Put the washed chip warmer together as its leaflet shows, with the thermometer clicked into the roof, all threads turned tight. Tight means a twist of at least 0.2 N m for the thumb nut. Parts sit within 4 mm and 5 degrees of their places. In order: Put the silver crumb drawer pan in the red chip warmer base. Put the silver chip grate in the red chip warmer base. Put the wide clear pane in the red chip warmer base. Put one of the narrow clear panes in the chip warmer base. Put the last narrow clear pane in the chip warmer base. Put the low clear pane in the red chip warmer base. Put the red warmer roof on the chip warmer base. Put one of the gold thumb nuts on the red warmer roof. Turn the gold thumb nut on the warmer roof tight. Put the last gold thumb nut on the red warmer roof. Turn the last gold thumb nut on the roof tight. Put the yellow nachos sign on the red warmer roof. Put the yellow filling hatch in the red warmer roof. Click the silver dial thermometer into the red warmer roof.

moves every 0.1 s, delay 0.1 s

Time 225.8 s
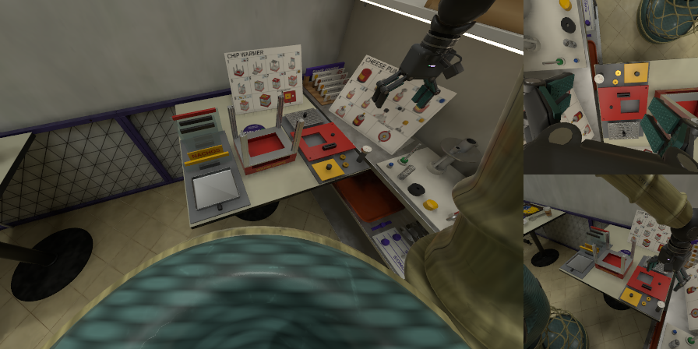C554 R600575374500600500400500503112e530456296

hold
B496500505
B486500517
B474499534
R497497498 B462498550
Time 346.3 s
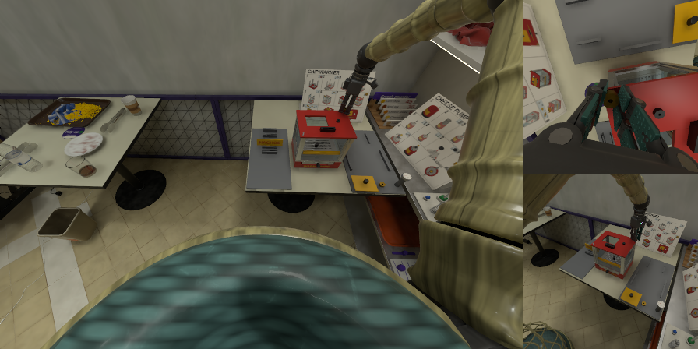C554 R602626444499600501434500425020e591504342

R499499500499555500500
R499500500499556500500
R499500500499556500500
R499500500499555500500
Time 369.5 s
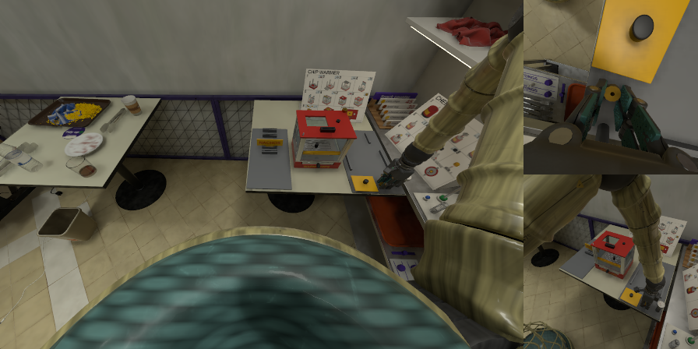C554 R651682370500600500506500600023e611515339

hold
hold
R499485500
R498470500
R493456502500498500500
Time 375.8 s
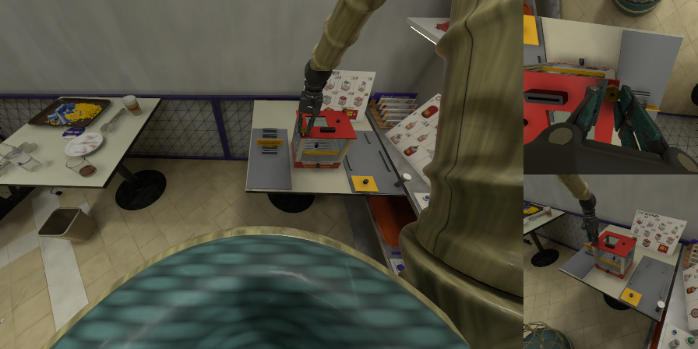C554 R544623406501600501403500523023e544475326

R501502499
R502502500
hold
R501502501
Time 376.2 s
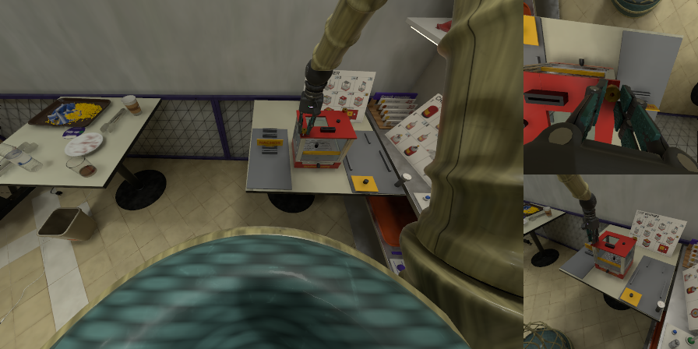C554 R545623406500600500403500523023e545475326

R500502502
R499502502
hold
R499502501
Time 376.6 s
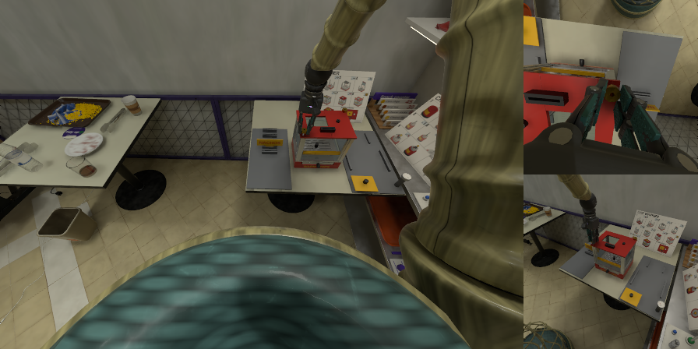C554 R545623406501600500403501523023e544475326

R499503501
R500504500
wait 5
R499503500
hold
R499503501
hold
R500503501
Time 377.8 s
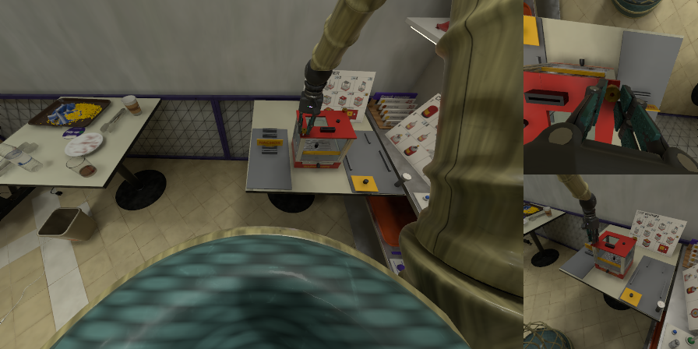C554 R545623406501600500403501523023e544475326

hold
R501503501
R501503500
hold
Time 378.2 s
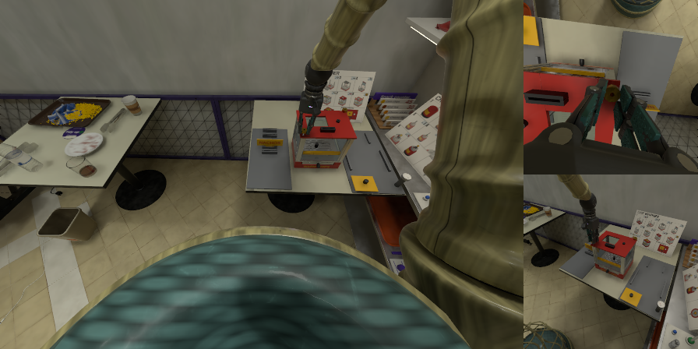C554 R545623406500600500403500523023e545475326

R501503499
hold
R500503498
R499503498
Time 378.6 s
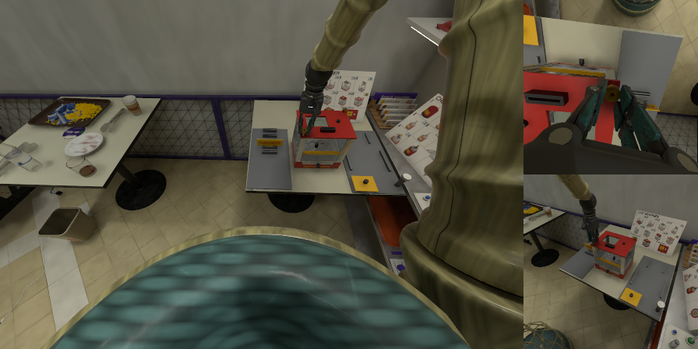C554 R545623405500600500403500523023e544475326

R499502500
R500500501
R501501501
R501502501
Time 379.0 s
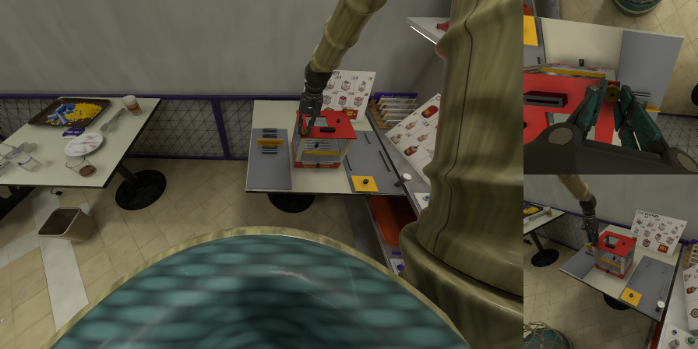C554 R545624406501600500403500523023e544475326

R500503500
R500503500501500500500
R500503500
R500503501
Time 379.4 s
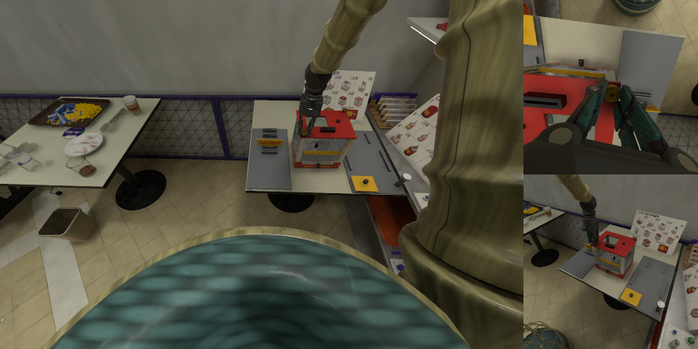C554 R545625406500600501403500523023e544476327

R500504500
hold
hold
R500503500
hold
hold
R500500500
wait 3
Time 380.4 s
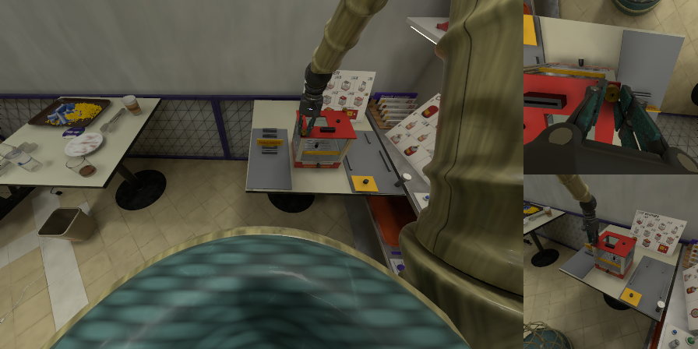C554 R545625405500600501403500523023e544475326

hold
R500500500500500500512
hold
hold
hold
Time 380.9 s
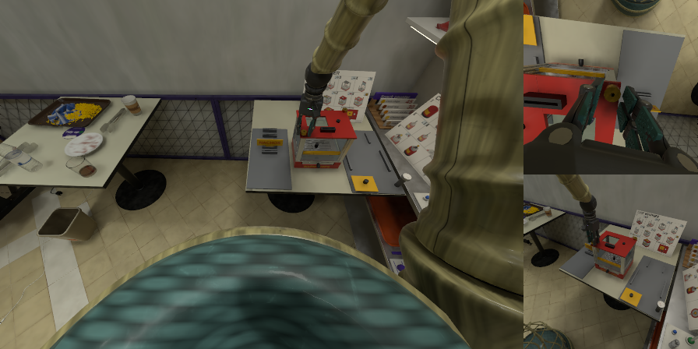C554 R545625405500600501403500523035e545476326

hold
R499500496
R498500493499504500482
R498500494499523500500
R499501497499543500500
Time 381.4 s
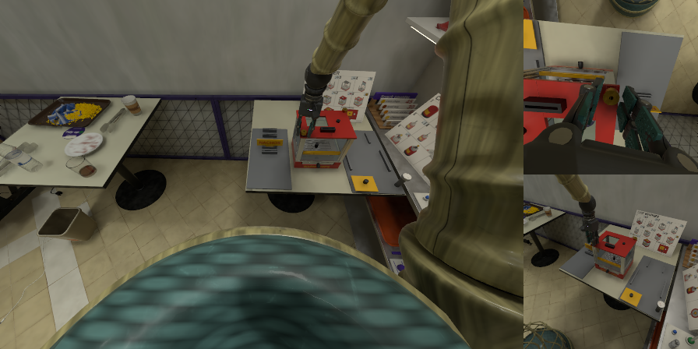C554 R544625404500600500407500537022e541475326

R499501500500553500500
R500501500500555499500
R500501500500553499492
R500501500500549499500e474507499
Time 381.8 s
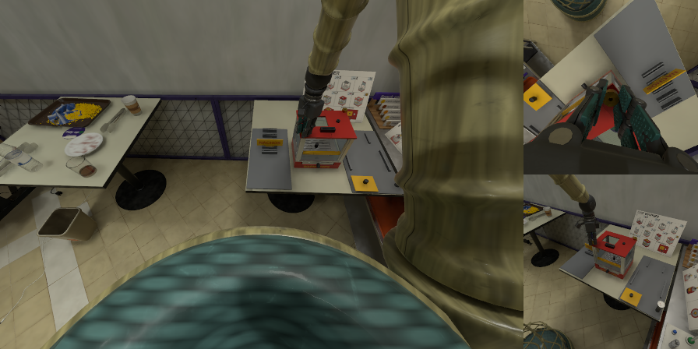C554 R544625404500600500460500592022e524478325

R500501500500546499500e489503500
R500501500500546500500e495502500
R500501500500546500504e500501501
R500501500500546500500e501500501
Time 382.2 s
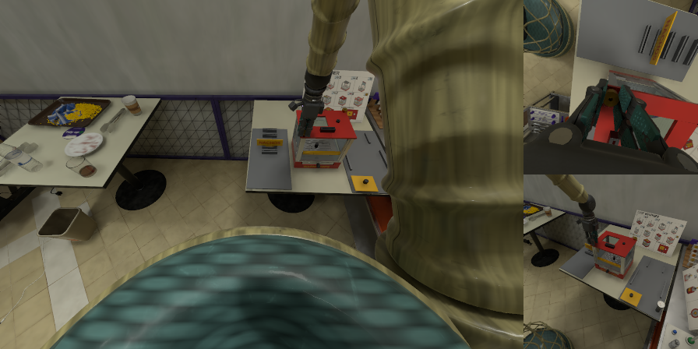C554 R544625404500600500536500593022e521479325

R500501500500544500500e498501501
R500501500500531500500e498501500
hold
hold
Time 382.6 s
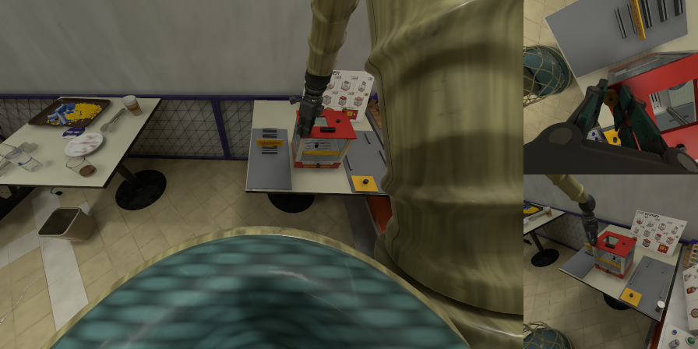C554 R544625404500600500567500575022e521479325

R500501500500500500500
hold
R500501500500498500513
R500501500500481500500
R500500500500459500500
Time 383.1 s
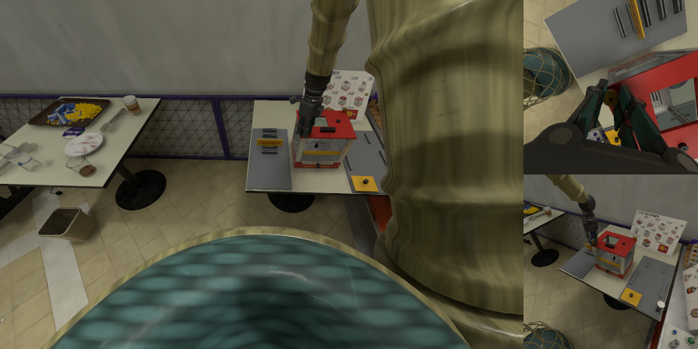C554 R544625404500600500564500577033e523478325

R500499500500447500500
R500499499500445500500
R499500500500445501500e547495503
R499500500500445501500
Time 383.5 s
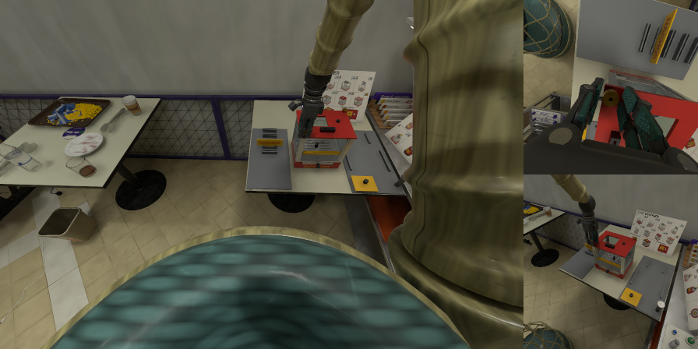C554 R544625403500600500482500598035e540475326

R500500500500445500500
R500499499500445500500
R499499500500445500500e546504502
R500499500500445500500
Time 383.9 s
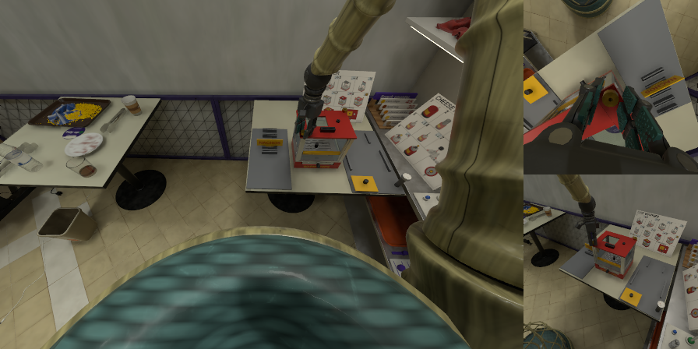C554 R544625403500600500415500553035e559476327

R501500500500445501500
R500500500500445501500
R499500500500446500500
R499500500500445500500e543516503
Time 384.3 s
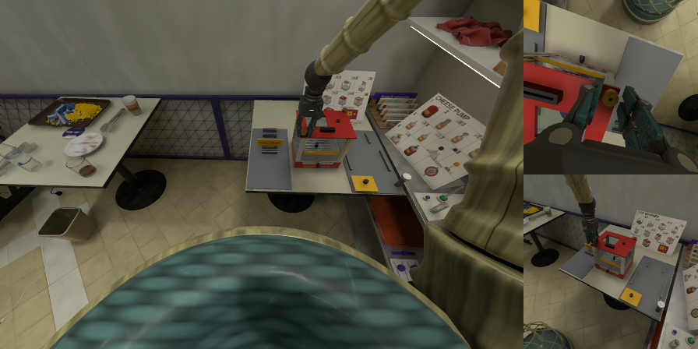C554 R544625404500600500401500484035e577480327

R499500500500445500500
R500500499500445501500
R499499499500445501500
R499500500500445500500e537523503
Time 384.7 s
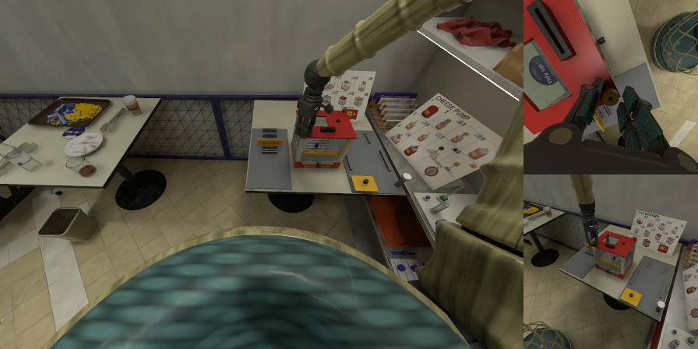C554 R544625403500600500445500416035e595488328

R499500500500445500500
R500500500500445500500
R500500500500445501500
R499500500500445501500e528524502
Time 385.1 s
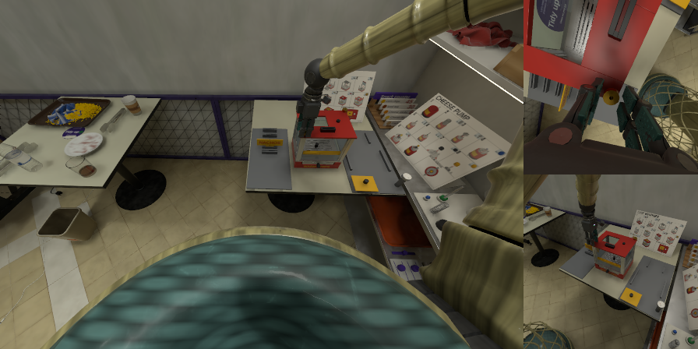C554 R544625403500600500524500403035e608498329

R499500500501445500500
R500500500501448500482e522521501
R500499499500482500500
R499500499499526500500
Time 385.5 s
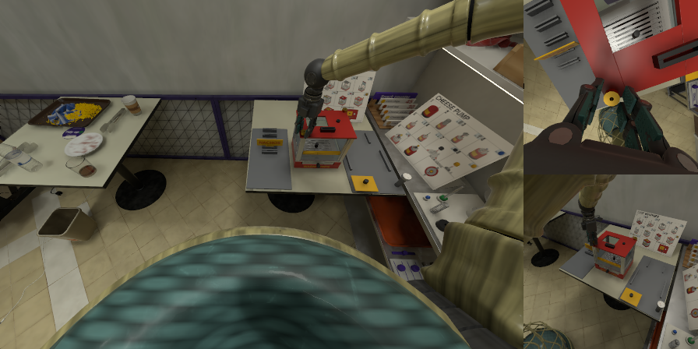C554 R544625403500600500583500445023e616505329

R498500500500550500500e481481499
R498500500500555500500
R499500500500556500500
R499500500500556500490
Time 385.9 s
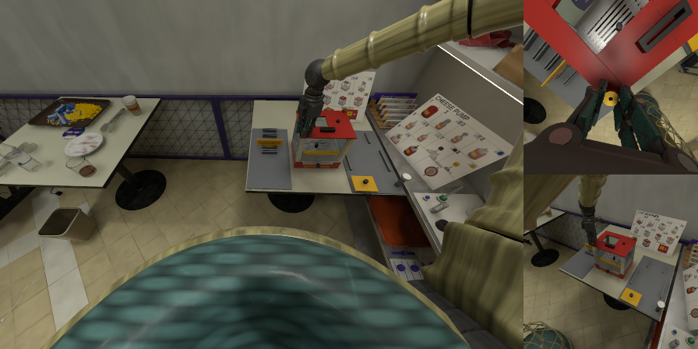C554 R544625404500600500518500402023e606496329

R498501500500556499500e469478498
R498501500499556499500
R499501500499556500500
R499501500500555500500
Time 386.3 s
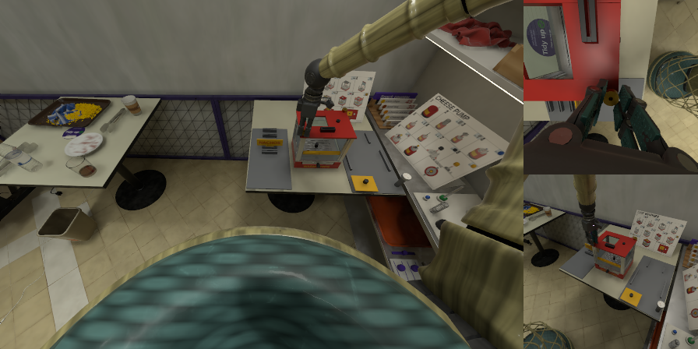C554 R544625404500600500440500420022e593487328

R499501500500555499500
R499501500499555499500e459483499
R499501500499555500500
R499501499500556500500
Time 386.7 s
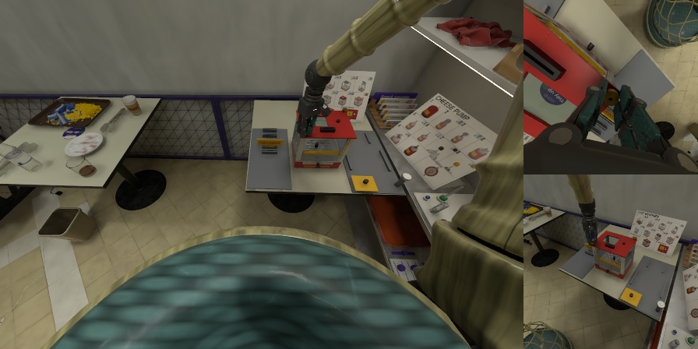C554 R544625404500600500402500480022e576479327

R499501500500555499500
R499501500499555499500
R499501500499555499500e457495499
R499501500499556499500
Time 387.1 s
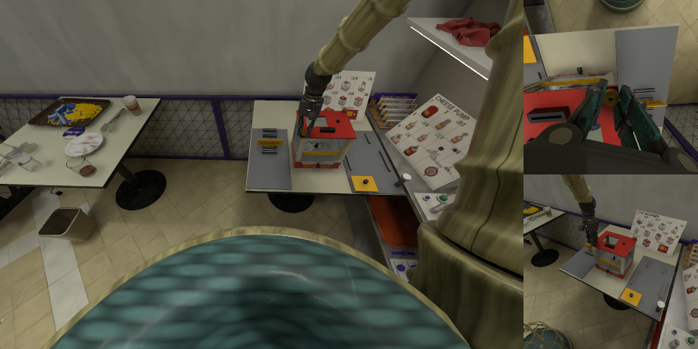C554 R544625404499600500419499559022e557476326

R499502500499555499500
R499502500499555499500
R499502500499555499500
R500502500499555499500e455506498
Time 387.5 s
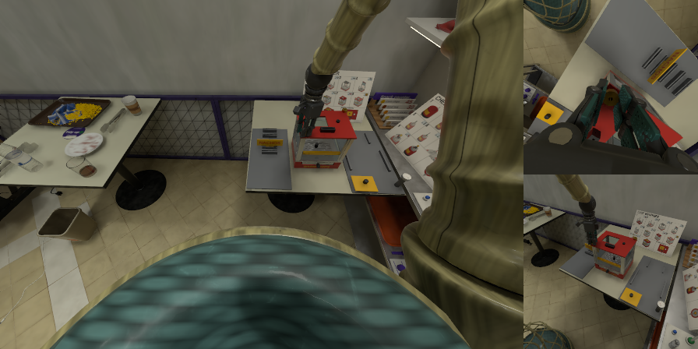C554 R544625404499600500489499599022e539475326

R500502500499555499500
R500502500499554499500
R500502500499537499500
R500502500499515499500
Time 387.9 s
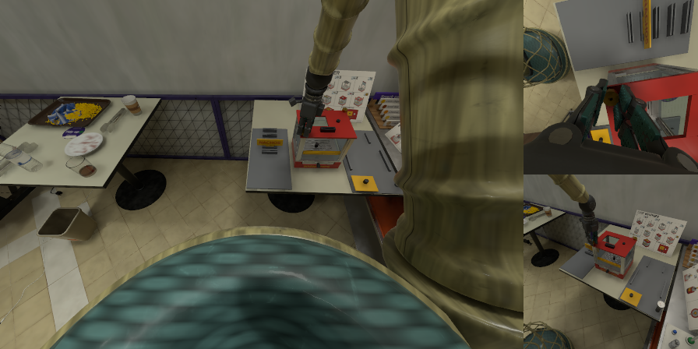C554 R544624404499600501562499578022e522478325

hold
hold
R500500500500500500500
hold
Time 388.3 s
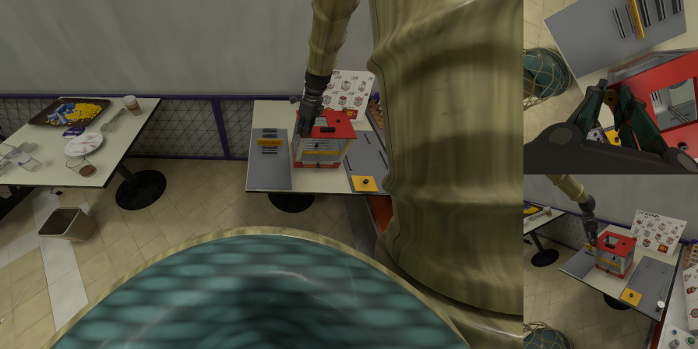C554 R544624403500600501567499574022e521478325

hold
hold
R500501500499476500513
R500502500499453500500
R500501500500444501500
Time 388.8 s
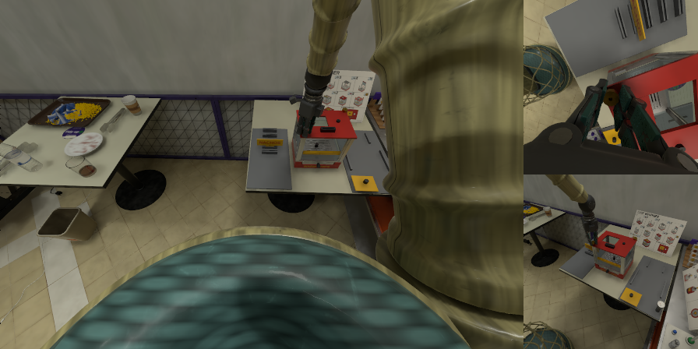C554 R544625404500600500548500588035e528477325

R500500499500445501500
R499499499500445500500
R498499500500445500500e545498503
R499500500500445500500
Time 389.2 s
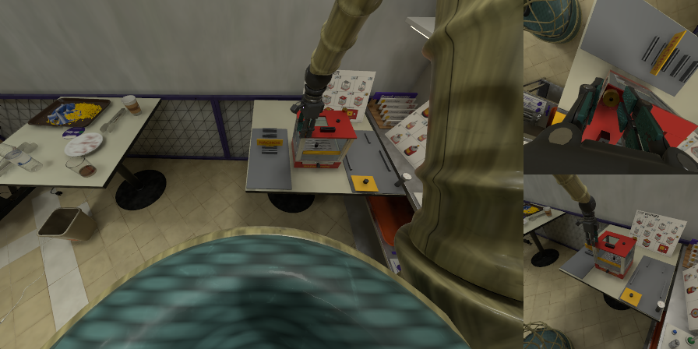C554 R544625403500600500468500595035e547475326

R501500500500445501500
R500500500500445501500
R499499500500446500500
R499500500500445500500e544510502
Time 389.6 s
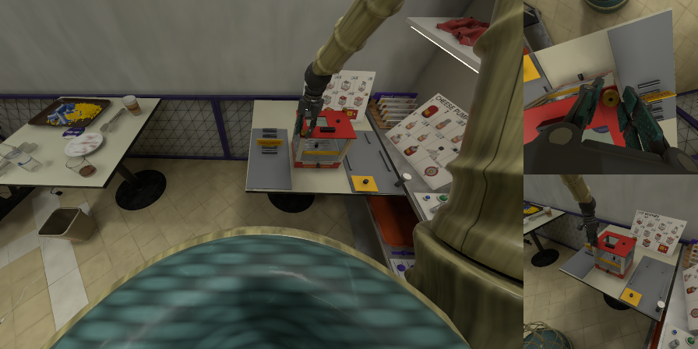C554 R544625404500600500405500531035e565477327

R499500499500445500500
R500500500500445501500
R500499500500445501500
R499500500500445500500e543518503
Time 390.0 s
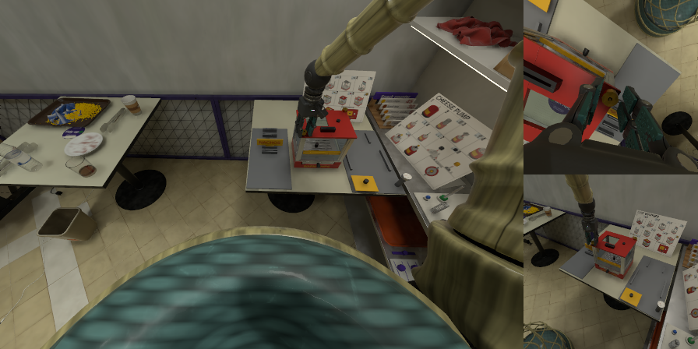C554 R544625404500600500408500460035e583482327

R499500499500445500500
R500500500500445501500
R500500500500445501500
R499500500500445500500
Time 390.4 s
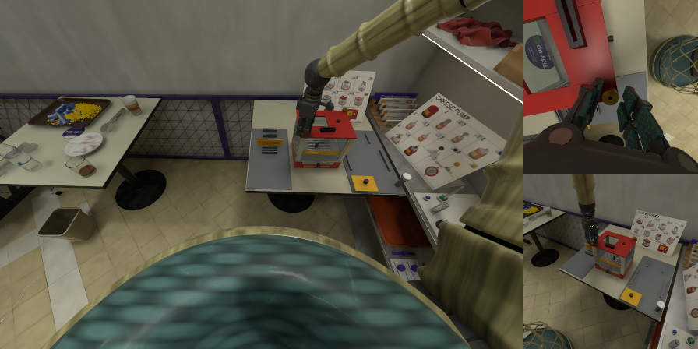C554 R544625403500600500467500405035e600492328

R499500500500446500500e531524502
R499499500500446500500
R500500499500445501500
R500500500500445501500
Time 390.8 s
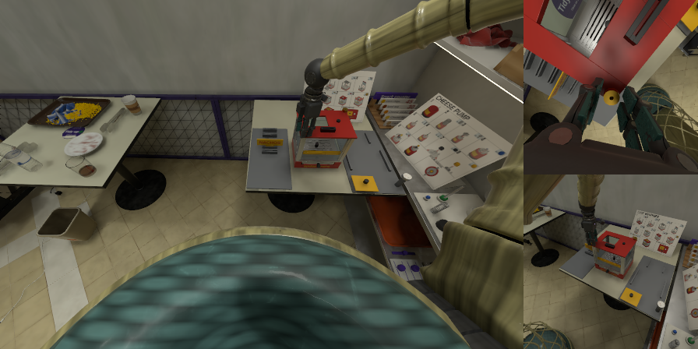C554 R544624403500600500547499412035e612501329

R499500500500452500482e520520502
R499500500500490500500
R500501499500532500500
R498500500500552500500e480479498
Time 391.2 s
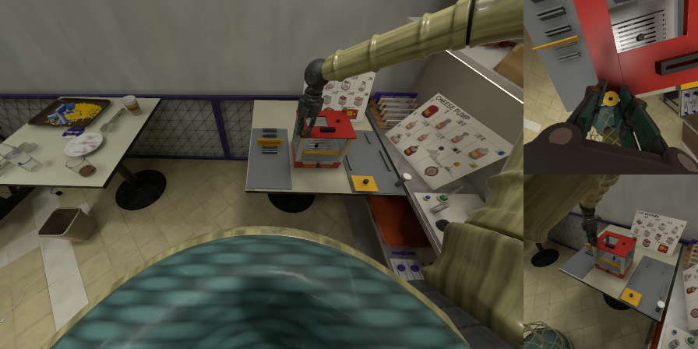C554 R544625403500600500576500435022e613503329

R498500500500556500500
R498500500500556500492e474477498
R499500500500556499500
R499500500500556499500e468477498
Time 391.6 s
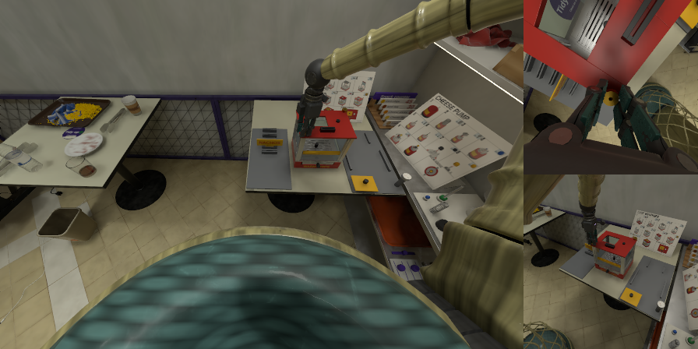C554 R544625404499600500504500400022e603494329

R499501500500556499500
R499501500500556499500
R499501500500556499500
R499501500499556499500e460482498
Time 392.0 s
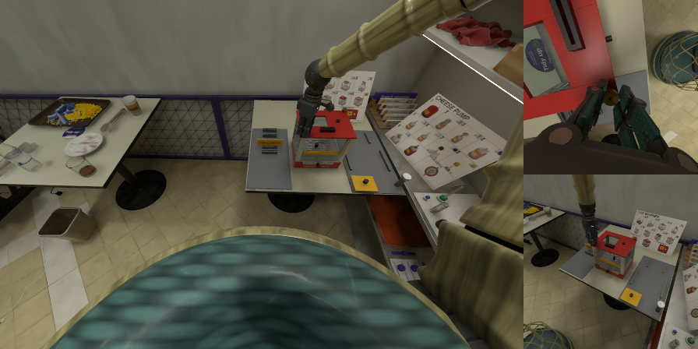C554 R544625404500600500429500430022e588484328

R499501500499555499500
R499501499500555499500
R499501499500555499500
R499501500500556499500e457490498
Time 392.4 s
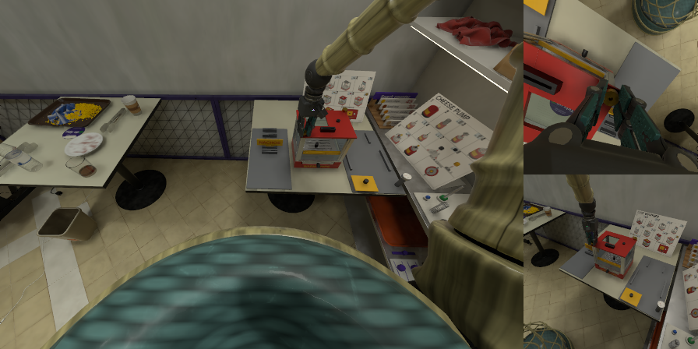C554 R544625404500600500401500515022e570478327

R499501500500555499500
R499501500500555499500
R499501500499555499500
R499501500499555499500
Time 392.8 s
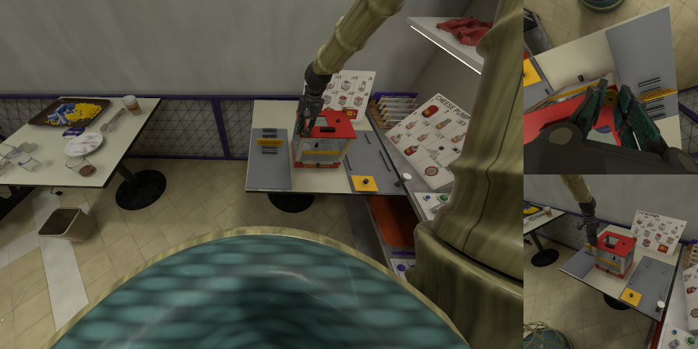C554 R544625404500600500436500577022e552475326

R499501500500556499500
R500501500500556499504e456503499
R500502500500555499500
R500502500500555499500
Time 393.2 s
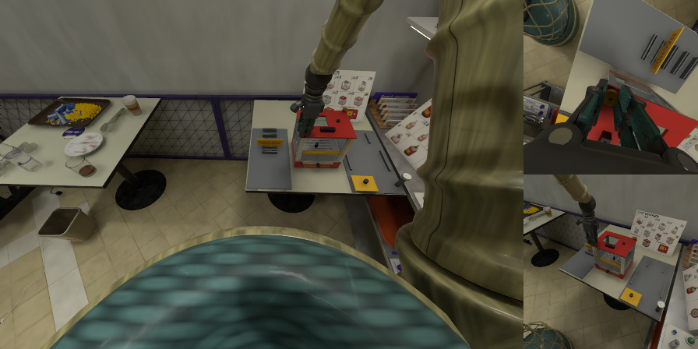C554 R544625404500600500513500599022e534476326

R500502500499552499500
R500502500499532499500
R500502500500512499500
R500501500500502500500
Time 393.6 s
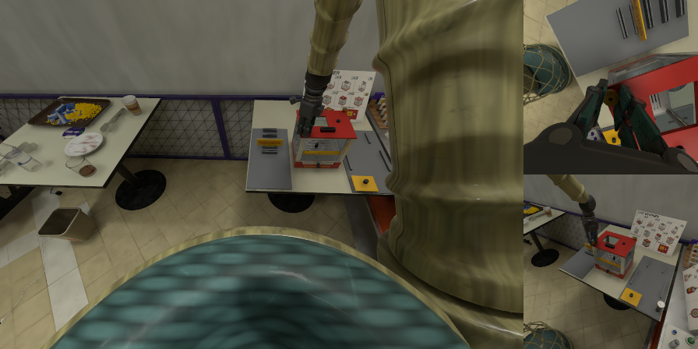C554 R544625404500600500567500574022e522478325

hold
R500500500500500500500
hold
hold
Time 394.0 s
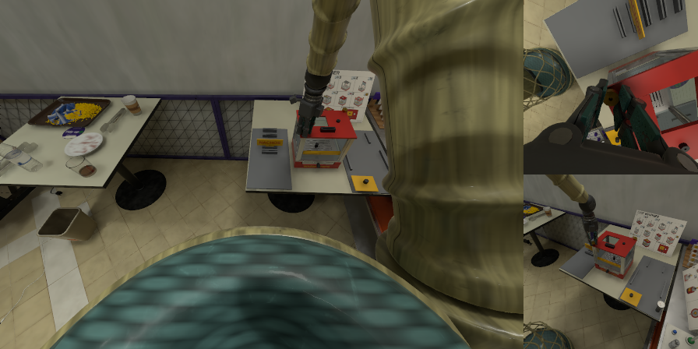C554 R544625404500600500568500574022e521478325

hold
R500501500500476500513
R500501500500453500500
R500501499500444501500
R500501500500444501500
